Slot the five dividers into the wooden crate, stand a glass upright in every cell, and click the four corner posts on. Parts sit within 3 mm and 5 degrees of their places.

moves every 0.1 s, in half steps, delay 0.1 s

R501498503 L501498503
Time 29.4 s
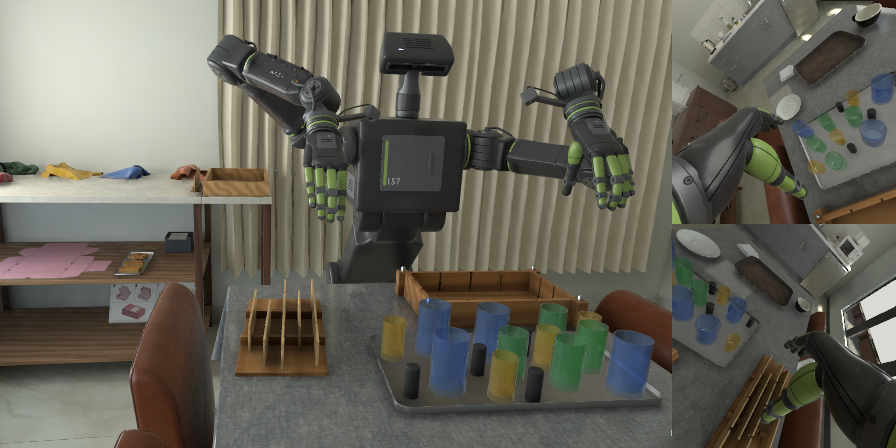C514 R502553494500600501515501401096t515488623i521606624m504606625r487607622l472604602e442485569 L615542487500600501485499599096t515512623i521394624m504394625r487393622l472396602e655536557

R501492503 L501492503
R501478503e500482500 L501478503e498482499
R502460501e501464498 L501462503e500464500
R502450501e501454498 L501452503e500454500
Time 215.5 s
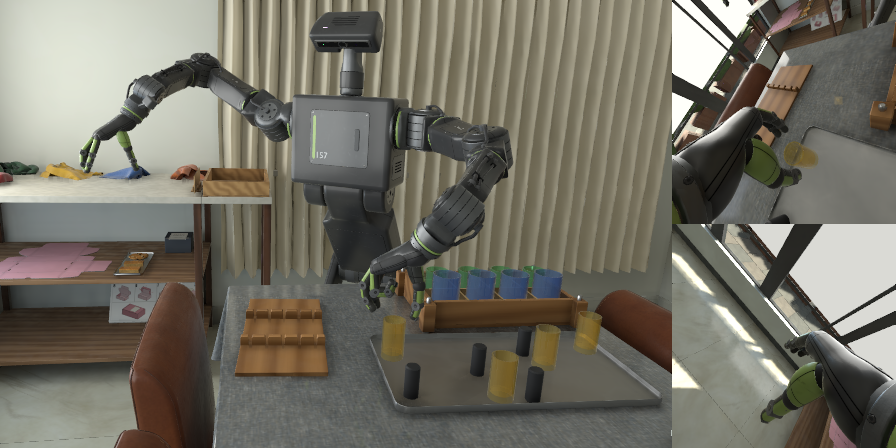C514 R359554596500600500413501451096t515488623i521606624m504606625r487607622l472604602e400488681 L531594474500600500586500449061t515491625i523415626m506415625r490459566l479461559e579526523

hold
L502510501t500495500i500504500m500505500
L502522501
L503528502i500504500
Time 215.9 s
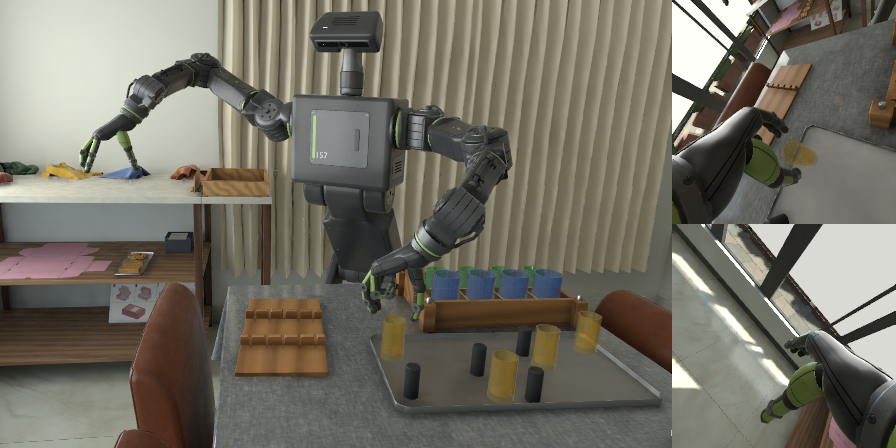C514 R359554596500600500413501451096t515488623i521606624m504606625r487607622l472604602e400488681 L532595473500600500586500449056t515489625i523417626m506418626r490459566l479461559e579527523

L502524501t500496500i500501500m500502500
L502518501t500501500m500501500
L502512501t500501500i500501500m500499500
Lm500499500
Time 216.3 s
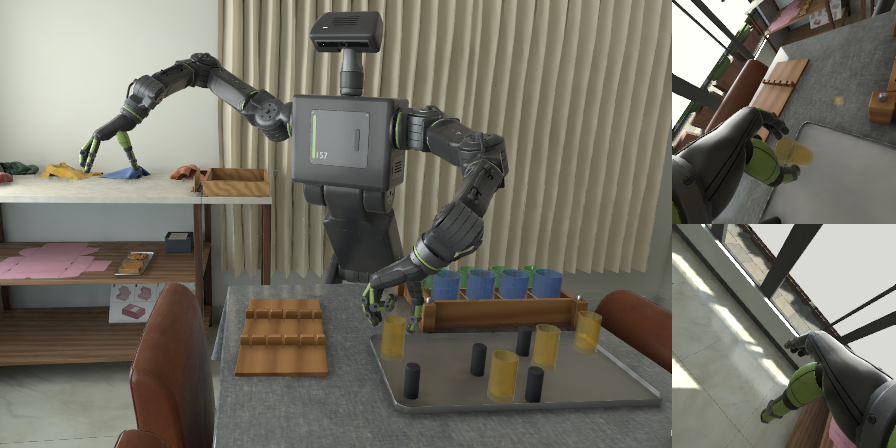C514 R359554596500600500413501451096t515488623i521606624m504606625r487607622l472604602e400488681 L532600473500600500586500449052t515486625i523419626m506420625r490459566l479461559e577530523

hold
hold
Lt500495500i500505500m500505500
hold
Lt500495500i500506500m500505500
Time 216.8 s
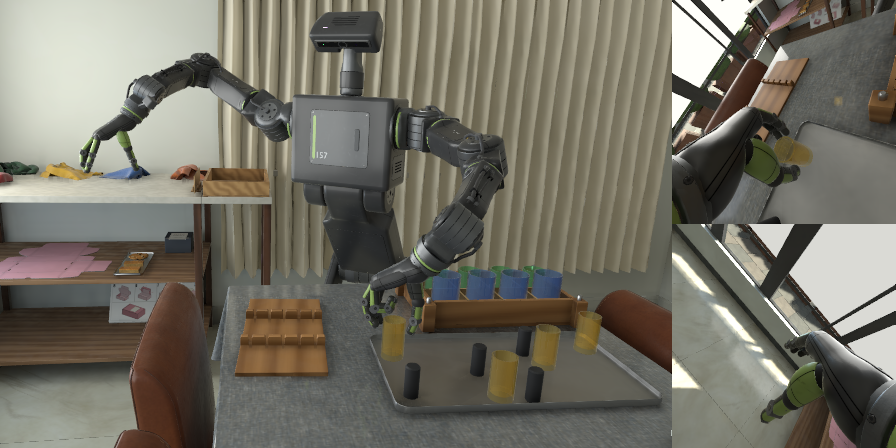C514 R359554596500600500413501451096t515488623i521606624m504606625r487607622l472604602e400488681 L532601473500600500586500449047t515485625i523423626m506422625r490459566l479461559e577531523

Lt500496500i500506500m500505500
Lt500496500i500506500m500505500
Lt500496500i500506500m500505500
Lt499500500i500501500m500505500
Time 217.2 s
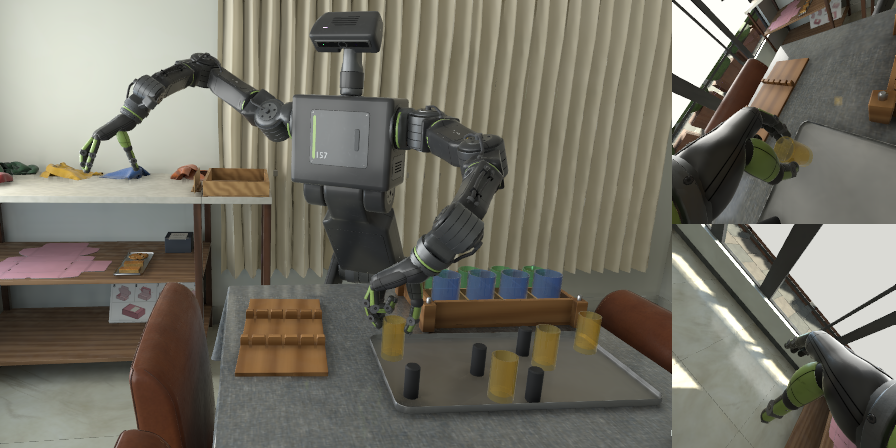C514 R359554596500600500413501451096t515488623i521606624m504606625r487607622l472604602e400488681 L532601473500600500586500449037t515481625i524429626m506428626r490459566l479461559e577531523

Lt500495499i500503499m500502499
Lt501488497i499506498m500503498r500500498l500500499
Lt502481496i499509498m500506497r500500497l501500497
L502488501t501481496i499510498m500508498
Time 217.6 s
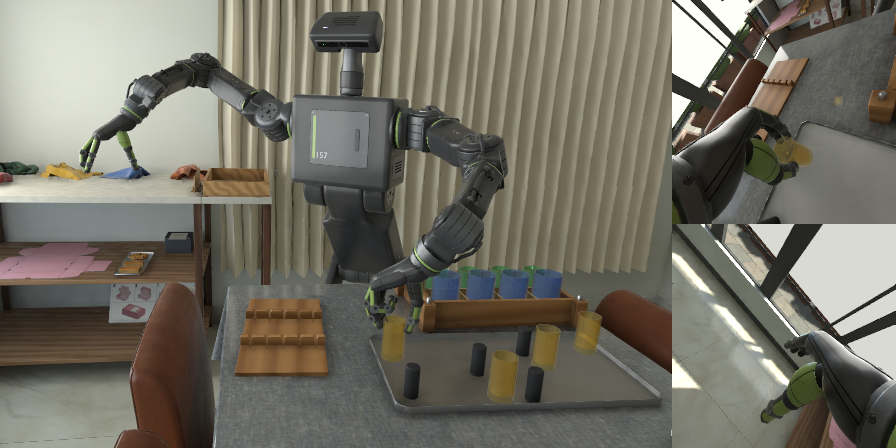C514 R359554596500600500413501451096t515488623i521606624m504606625r487607622l472604602e400488681 L532601473500600500586500449035t515480624i524430626m506429625r490459565l478461559e577531523

L501470503m500508498r500500497l501499497
L503450507r500500497
L506432513t502482496r500500497l500500498
Re500500500 L514420530r500500497l500500498e552448512
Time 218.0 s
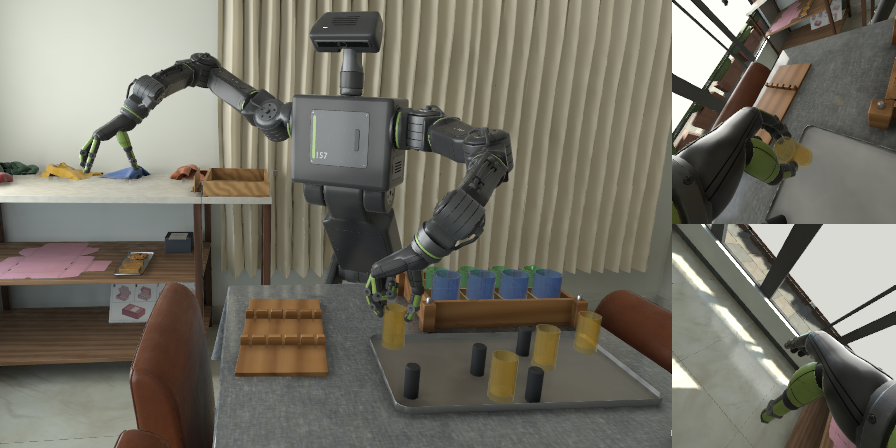C514 R359554596501600501413501451096t515488623i521606624m504606625r487607622l472604602e400488681 L532594474500600500586500449034t515479624i524430626m507430625r490460561l479460555e580528523

L522414555e576440525
L530422579r500499497l500499498
L538440600
L544460614
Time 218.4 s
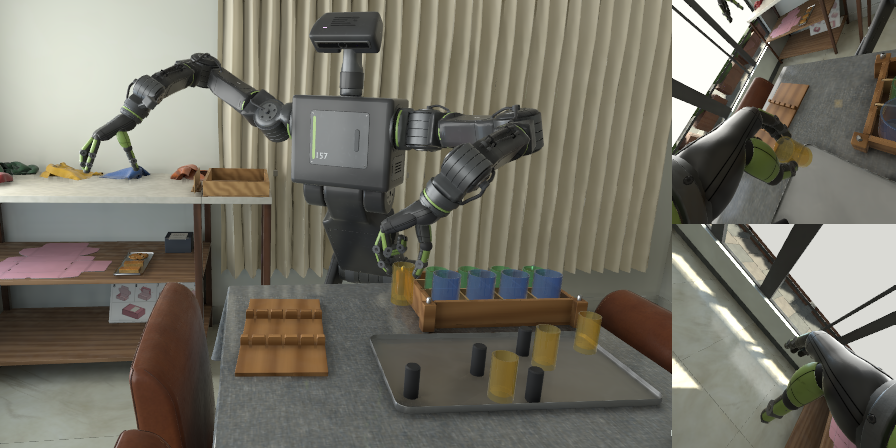C514 R360554596501600500413501451096t515488623i521606624m504606625r487607622l472604602e400489681 L537577487500600500586500449034t515479624i524430626m507430625r490459558l479460552e596517529

L547476620t503482496r499499499l500499499e598494573
L547486623e587504575
L547494623e580516580
L547498623r500499499
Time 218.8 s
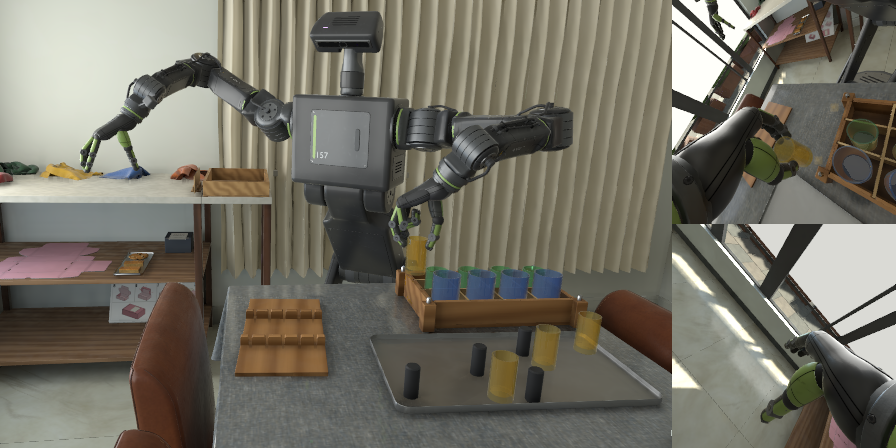C514 R360554596500600500413501451096t515488623i521606624m504606625r487607622l472604602e400488681 L546572513500600500586500449034t516479624i524430626m507430625r490458557l478459551e617515544

L545498622
L546502617
L542506608
L533524583e530530579
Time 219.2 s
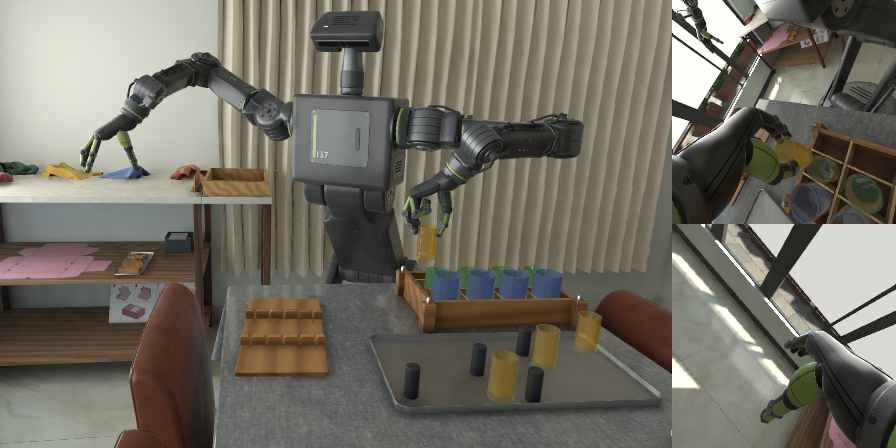C514 R360554596500600500413501451096t515488623i521606624m504606625r487607622l472604602e400488681 L555572539499600499586500449034t516479624i524430626m507430625r490457556l478459551e632521565

L519546545e516522546
L508554517
L501546503
L501530498
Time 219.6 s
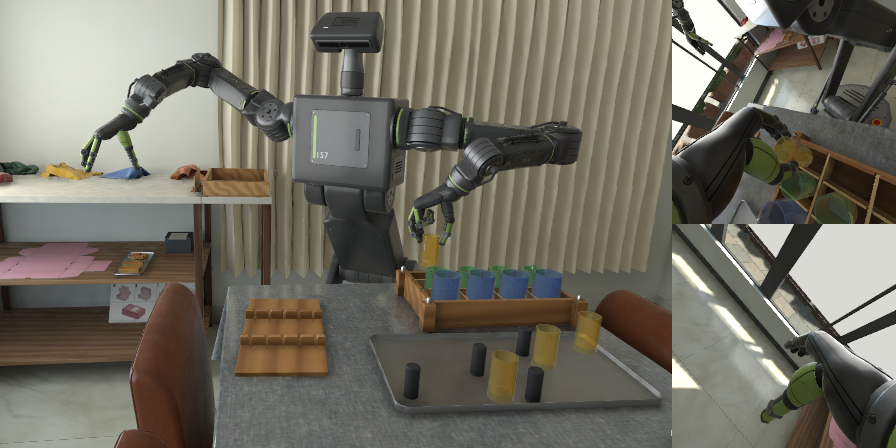C514 R360554596500600500413500451096t515488623i521606624m504606625r487607622l472604602e400488681 L559581548499600500586501449034t516479624i524430626m507430625r490457556l478459551e637526576

L501512498
L500502500
hold
hold
